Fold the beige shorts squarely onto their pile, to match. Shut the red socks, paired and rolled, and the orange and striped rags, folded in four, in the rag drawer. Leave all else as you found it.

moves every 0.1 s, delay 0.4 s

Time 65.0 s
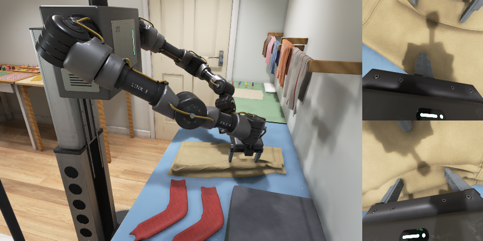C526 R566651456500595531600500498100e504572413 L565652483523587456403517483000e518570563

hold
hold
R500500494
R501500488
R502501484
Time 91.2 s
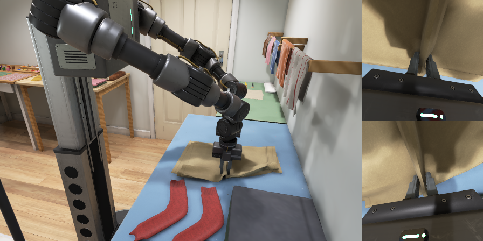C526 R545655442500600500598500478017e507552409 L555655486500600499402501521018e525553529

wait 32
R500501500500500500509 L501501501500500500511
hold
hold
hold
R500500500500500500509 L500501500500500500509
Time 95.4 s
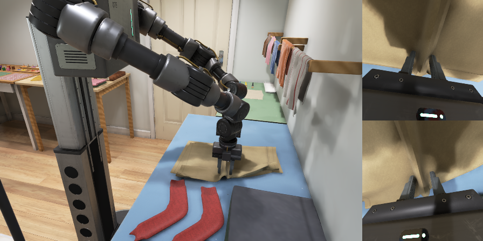C526 R545655442500600500598500478035e507552409 L555655486500600500402500521035e525553529

R500501500500500500509 L500501500500500500510
hold
R500500500500500500510 L500501500500500500509
hold
R501500500500500500509 L500501501500500500510
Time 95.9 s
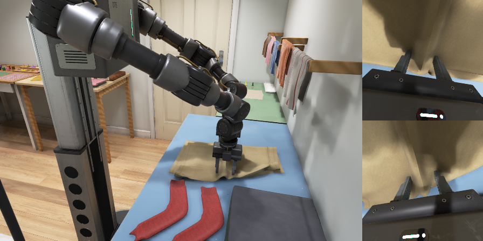C526 R545655442500600500598500478061e507552409 L555655487500600500402500522060e525553529

hold
R500501500500500500509 L500501501500500500509
hold
R500501500500500500510 L500501500500500500510
hold
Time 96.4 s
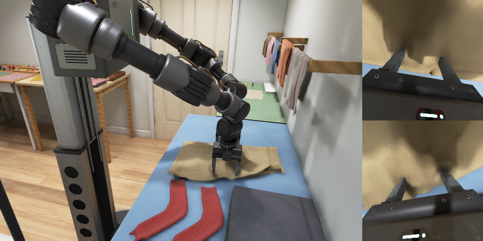C526 R545655442500600500598500478081e507552409 L555655486500600500402500522082e525553529

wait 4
R500502500 L500502500
R500503500 L500503500
R500504500 L500504500
R500505500 L500505500
hold
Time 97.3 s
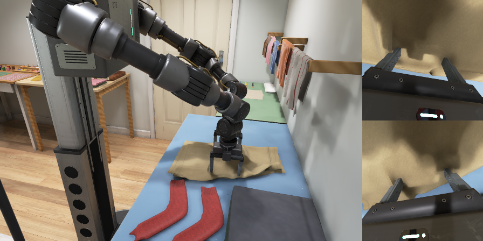C526 R545655442500600500598500478100e507552409 L555655486500600500402500522100e525553529

R500504500500500500492 L500505500500500500492
hold
hold
hold
R501505499500500500490 L501505500500500500490
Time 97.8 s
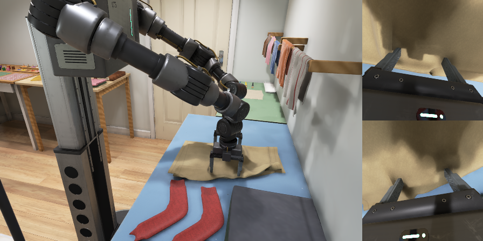C526 R545656442500600500598500478100e506552410 L555655486500600500402500522100e525554528

hold
hold
hold
R500504499500500500492 L500505501500500500492
hold
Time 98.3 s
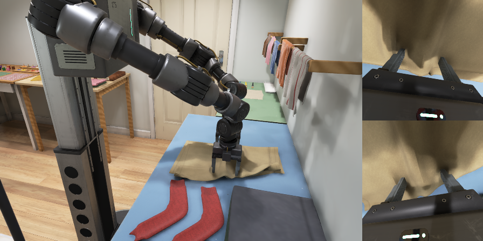C526 R545656442500600500598500478083e506552410 L555655486500600500402500522083e525554528

hold
hold
R500505499500500500492 L500505501500500500491
hold
R501504499500500500497
L501505500
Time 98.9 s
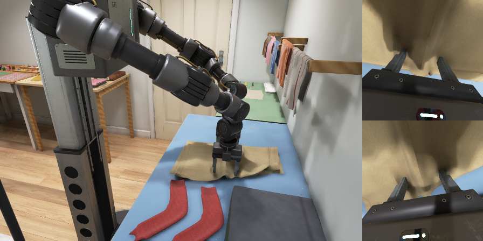C526 R545656442500600500598500478075e506552409 L555655486500600500402500522075e525554528

R501505499499500500493 L501505500500500500492
hold
L500505501500500500497
hold
R500504499500500500492 L500505501500500500493
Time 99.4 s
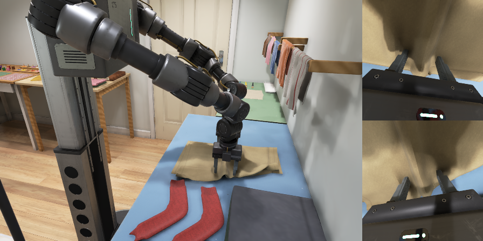C526 R545656442500600501598500478065e506552409 L555655486500600500402500522067e525554528

hold
R500505499500500500497
hold
R500504499500500500493 L501505500500500500491
hold
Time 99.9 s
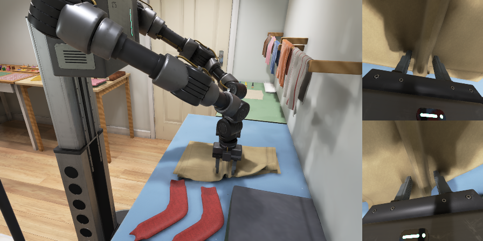C526 R545656442500600500598500479051e506552409 L555655486500600499402501522050e525554529

hold
hold
R501505499500501500492 L500505501500500500491
hold
R500504499499500500497
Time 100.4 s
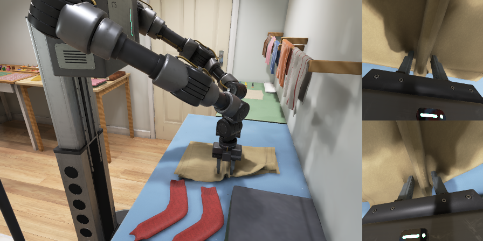C526 R545656442500600500598500479042e506552409 L555655486500600499402500522042e525554528

hold
R500505499500500500493 L501505501500500501491
hold
hold
hold
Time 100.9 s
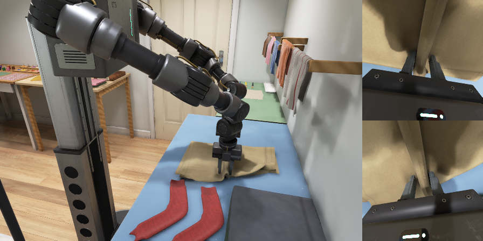C526 R545656442500600500598500478032e506552409 L555655486501600499402501522034e525554529

R501504499499500501490 L501505501500500500490
hold
hold
hold
hold
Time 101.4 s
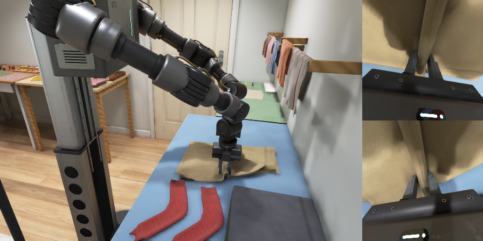C526 R545656442500600501598500478019e506552409 L555655486500600499402500522019e525554528

hold
R501501500 L501501500
hold
hold
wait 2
R501503500500500500493 L501503500500500500493
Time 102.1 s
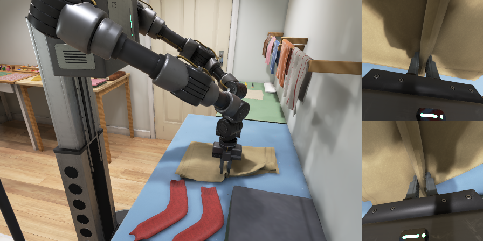C526 R545655442500600500598500478016e506552410 L555655486500600499402500522016e525554529

R501504500500500500492 L501505500500500500492
R501504500500500500492 L501504500500500500492
L501504500500500500494
R500504500500500500495 L501505500500500500495
R500504500500500500495 L501504500500500500495
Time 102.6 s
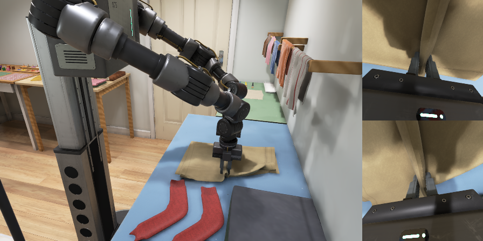C526 R545656442500600500598500478016e506552410 L555655486500600499402500522015e525553528

R500504500500500501495 L500505501
hold
hold
R500504500500500500500
hold
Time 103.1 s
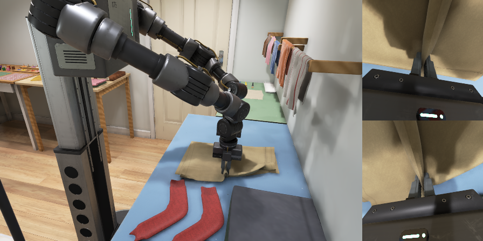C526 R545656442500600500598500478008e506552410 L555655486500600499402500522008e525553528

hold
hold
hold
hold
R500500500 L500501500
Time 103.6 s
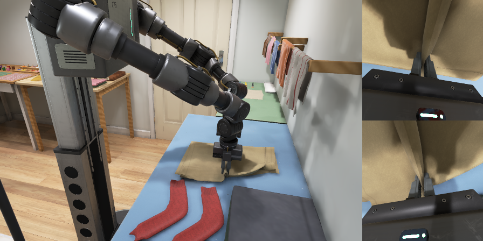C526 R545656442500600500598500478008e506552411 L555655486500600499402500522008e525553528

R500496500 L500497500
R501492500 L500493500
R502488499500500499500 L501489500500500499500
R503486499500500497500 L502486499500500498500
R502485499500500496500 L502485498500500496500
R503484498499500496500 L503484497499500495500
R505483497499500495500 L504483497499500495500
R506482497499500495500 L505482496499500495500
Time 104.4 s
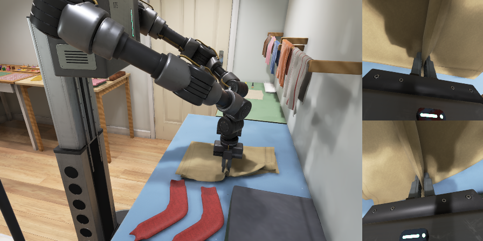C526 R546652442500600500598499478008e508550406 L556652486501600499402501522007e526552531

R505481497499499495500 L505481496499500495500
R506478496499499495500 L505479495498499495500
R505479496499500496500 L505479495499499496500
R504486497499500497500 L504485497499500497500
L502494499
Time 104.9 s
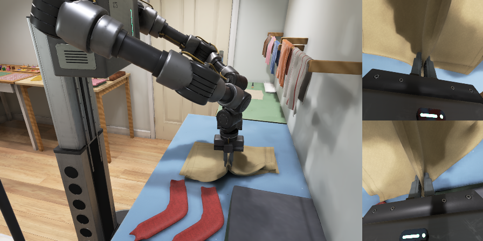C526 R548645441508600499597492478008e510547399 L557645485508600498403508522007e527549535

hold
R500500500
hold
hold
L499500499
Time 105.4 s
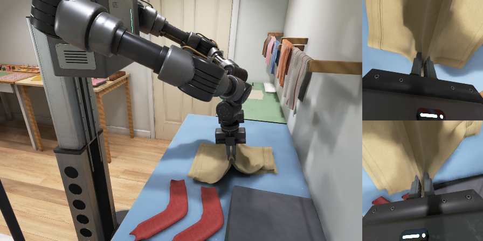C526 R550637439513599497597486479008e511543394 L559637483514599497403514521007e529546538

L499500499
hold
hold
R504491497499500496500 L503491497499500497500
R508483494499500493500 L507482494499499493500
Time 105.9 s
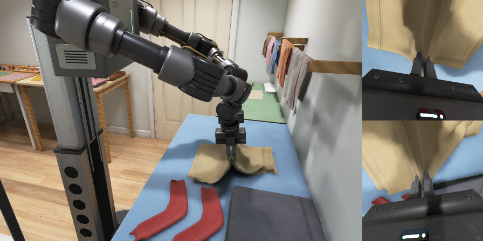C526 R550637439513599497597486479008e511543394 L559637483514599497403514521007e529546538

R510477492499500491500 L510477492498499491500
R510478492498499491500 L509478492498499491500
R510478492498499491500e504485488 L509477493498500491500
R510478493498499491500 L509478493498500491500
R510477493498499491500 L510478493498499491500
R510478493498500492500 L509478492498499491500
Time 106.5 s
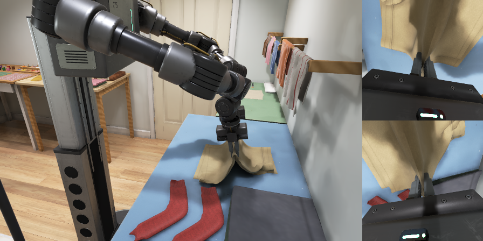C526 R553631437522597496595477480008e512540390 L562631481522597495405523520007e529544539

R510478492498500491500 L509477492499499491500e505489500
R510478492498499491500 L508478492499500491500
R510477492498499490500 L509477492498500490500
R510477493498499490500 L509477493498499490500
R509477493498500490500 L509477494498499490500
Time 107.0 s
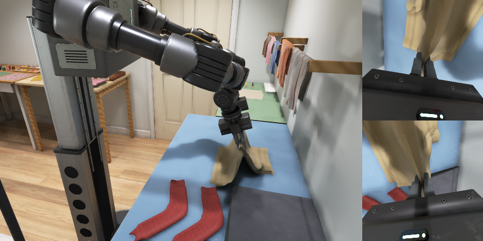C526 R558620433536593493591463482008e514534385 L567620477537593492409538518007e531540541

R509477493498500490500 L508477493498499491500
R509478493498499491500 L508478493498499491500
R510479492498499491500 L508478492498499490500
R509479492498499491500 L508479492499500490500
R508480493499500491500e501488493 L508480493499500491500
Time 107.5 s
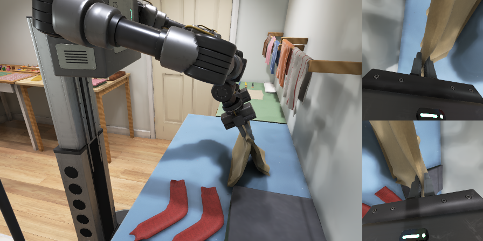C526 R563608429552585490583447484008e515528379 L571608474552585490417553515007e533535541

R508479493499500491500 L508480493499499492500
R509480493498499491500 L507480493498499492500
R508481493498499492500 L507480493498499491500
R508481493498500492500 L507481494499499491500e504492495
R508481493499500491500 L507481493499500491500
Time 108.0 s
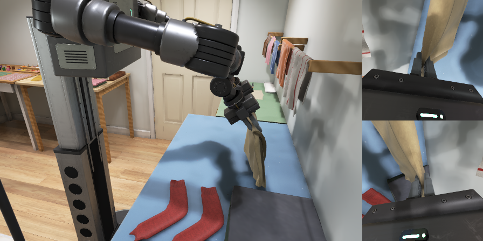C526 R568597426565576489574435487008e515522376 L576598470564576489425565513007e534532539

R507483494499499492500 L506482494499500492500
R504488496499499494500 L503488496499500495500
hold
R500499499 L500499500
R500500500
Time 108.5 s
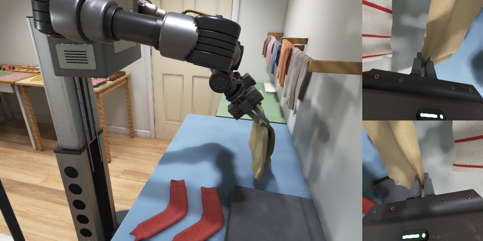C526 R572588422574566488565425489008e515519372 L579588467574566488435575511007e535529537

hold
hold
hold
hold
hold
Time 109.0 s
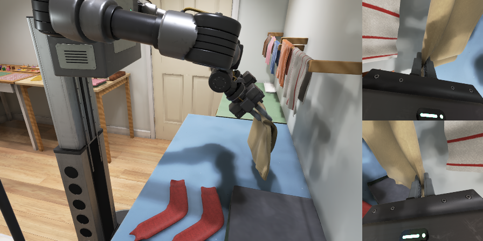C526 R573587422576564488563423490008e514518372 L580587466575564487436576510007e535529537

hold
hold
hold
hold
hold
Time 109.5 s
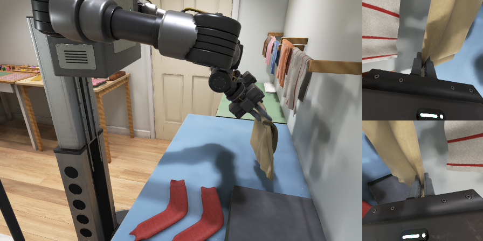C526 R572587422576564488563423490008e514518372 L580587466575564487436576510007e535529537

hold
hold
hold
hold
hold
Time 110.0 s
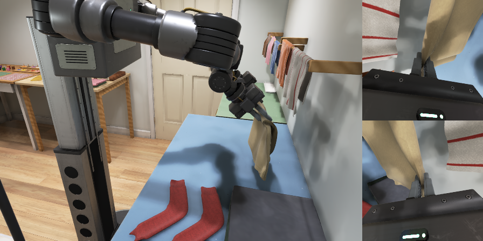C526 R572587422576564488563423490008e514518372 L580587466575564487436576510007e535529537

hold
hold
hold
hold
hold
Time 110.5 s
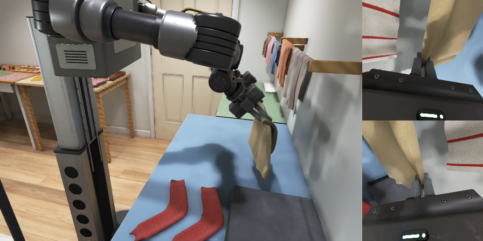C526 R572587422576564488563423490008e514518372 L580587466575564487436576510007e535529537

hold
hold
hold
hold
hold
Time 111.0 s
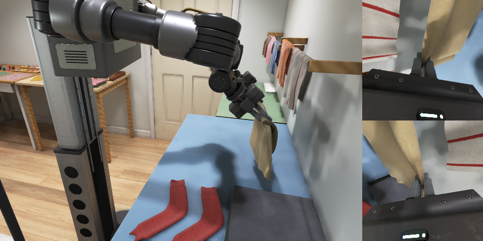C526 R572587422576564488563423490008e514518372 L580587466575564487436576510007e535529537

hold
hold
hold
hold
hold
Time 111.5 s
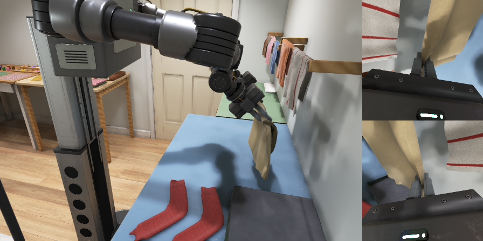C526 R572587422576564488563423490008e514518372 L580587466575564487436576510007e535529537

B500500496
B500500484
B500500467
R499500497 L499499497 B500500451
B500500439
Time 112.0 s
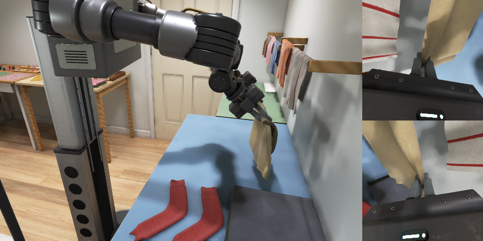C526 R572587421576564488563423490008e514518371 L580587466575564487436576511007e535529537

R498500496 L499499496 B500500433
R498499498 L499499498 B500500432
R499498500500501500500 B500500437
R500498502 B500500444
R500499503 B500500457
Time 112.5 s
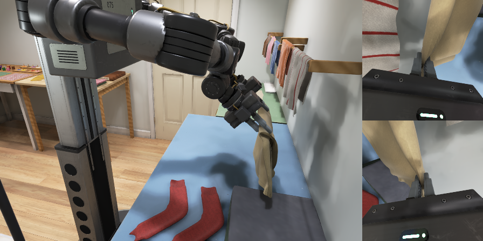C526 R561587393572564474560423478008e495518355 L577587435572564473439576522007e546529513

B500500473
R501500502 L500500502
R502499503 L501500504
R502499503500500500500
hold
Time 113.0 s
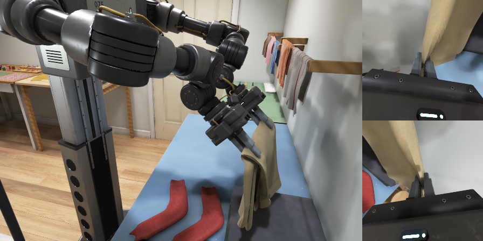C526 R546587369566564461556423468008e475518344 L568587408566564461444577532007e552529491

hold
hold
hold
hold
L500499501
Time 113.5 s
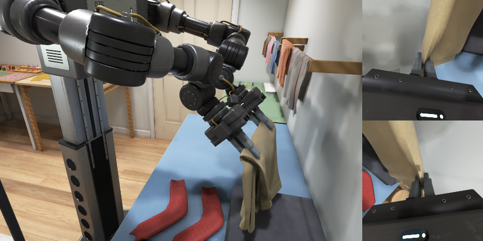C526 R546587369566564461556424468008e474518343 L568587408566564461444577532007e552529490

hold
hold
hold
hold
hold
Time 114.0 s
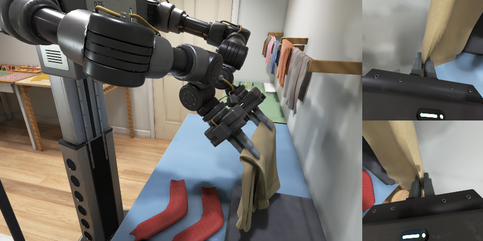C526 R546587369566564461556423468008e474518343 L568587408566564461444577532007e552529490

hold
hold
hold
hold
hold
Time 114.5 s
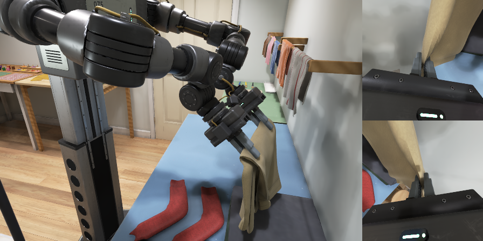C526 R546587369566564461556423467008e474518343 L568587407566564461444577533007e552529490

hold
hold
hold
hold
hold
hold
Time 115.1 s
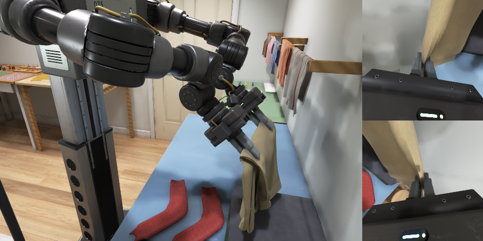C526 R546587369566564461556423467008e474518343 L568587407566564461444577533007e552529490

hold
hold
R507500494499498497500 L505500495499498497500
R515500487498497495500 L510500490498496495500
R519500481497496493500 L512500486497496493500
R520500481497495493500 L512499485497496493500
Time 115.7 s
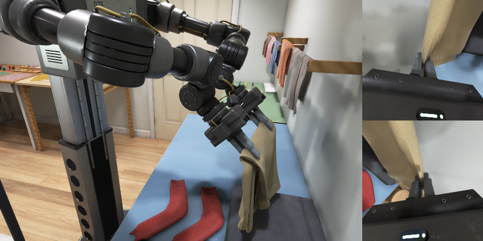C526 R546587369566564461556423467008e474518343 L568587407566564461444577533007e552529490

R519500483497495493500 L513499487497496493500
R520498485497495493500 L513498489496495493500
R520498486497495493500 L513499490496495493500
R520499486497494493500 L514499490496495493500
R520500487497494493500 L514499489497496493500
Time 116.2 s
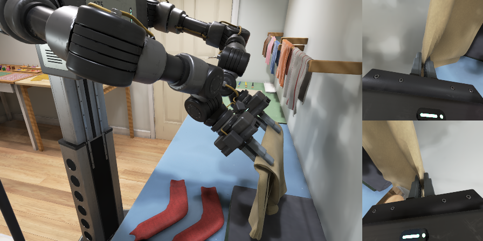C526 R553588362573557462551418474008e470517339 L573588402573557463449582526007e551529485

R520500488497495493500e500505501 L514499491497496493500
R520499490497496493500e498511500 L514500492497497494500
R519500491498497494500e497515500 L515500493498497495500
R520500492498497494500e500516503 L514500493498497495500
R520501492498497495500e500517504 L514501493498497495500
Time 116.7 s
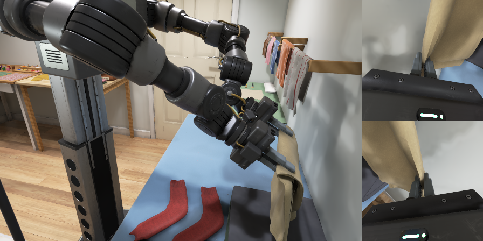C526 R565588354582546467543411483008e470513338 L581588396583545467458589517007e548527477

R519501492498497495500e502515506 L514502493498498495500
R519501492499497495500e503516507 L515501493499498495500
R519501493499497495500e501518507 L515501494499498495500
R519501493498498495500 L516500494498497495500
R519501493498498495500 L516500494498498496500
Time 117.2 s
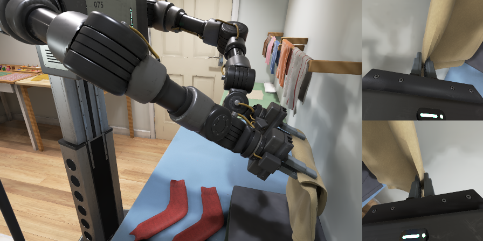C526 R575588349588538470536407488008e470521340 L589589392588537470465593512007e545526471

R519502494498497495500 L515502495498498496500
R519502494498497495500 L516502496499498495500
R517502495499498495500e505521516 L515502496499497495500
R511500497499499496500e501516511 L509501497
Re499508504
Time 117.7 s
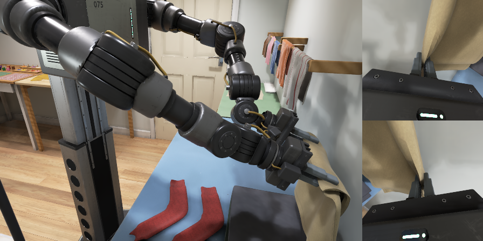C526 R584589346591531472529405491008e472528344 L596589389591531473471595509007e542527465

hold
hold
hold
R500500500
hold
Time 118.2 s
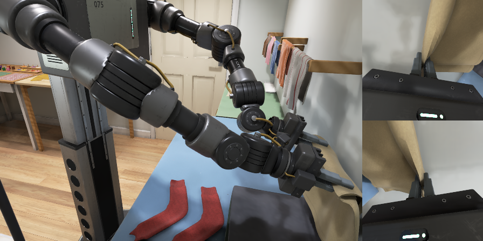C526 R589590344593526475525403493008e473535350 L601590388593526475475597507007e538529461

L501499500
L501498501
L500498501
hold
hold
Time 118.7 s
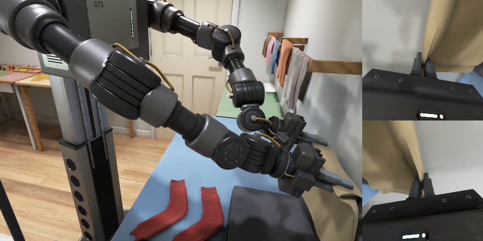C526 R590590344593526474525403493008e473535350 L601590388593526475475597507007e538529461

hold
hold
hold
hold
hold
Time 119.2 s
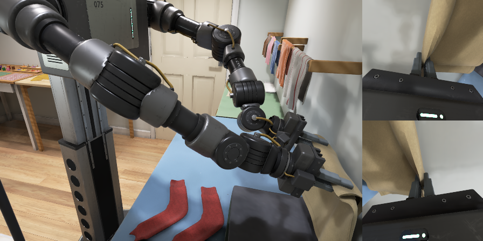C526 R589590344593525474525403493008e473535350 L601590388593526475475597507007e538529461

hold
hold
hold
hold
R499504500 L499505501
